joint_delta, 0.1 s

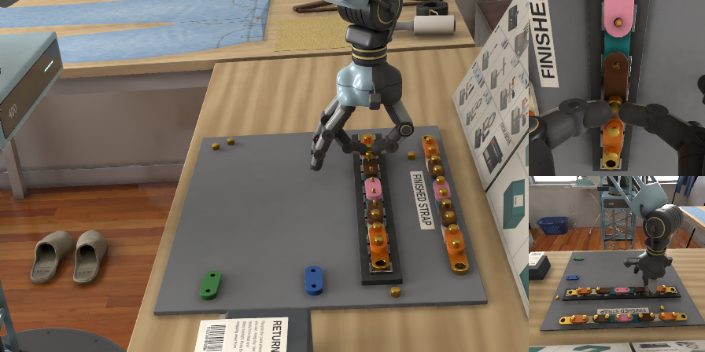R joints 24 60 47 96 -53 52 -136, 752 90 811, -4 0 -100, -100 -1 4, 6, tips 0 -17 158, 30 94 177, 0 12 160, -30 94 176. Torso joints 495. Camera 714 -1305 1512, -10 88 -47, 99 6 -9

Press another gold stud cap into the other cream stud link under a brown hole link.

R499502498499498498501494t500515490i500501500m500478485r500500500
